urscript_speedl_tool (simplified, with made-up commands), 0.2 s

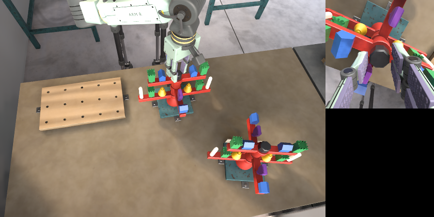R 62 576 430, -1 100 0, -82 -1 -57, 34. Camera 776, 2 89 46, 100 -2 0

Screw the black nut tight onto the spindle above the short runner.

speedl(in_tool([0.001, -0.002, 0.020, 0.00, 0.00, 0.00]), a=5)
rq_move(184)
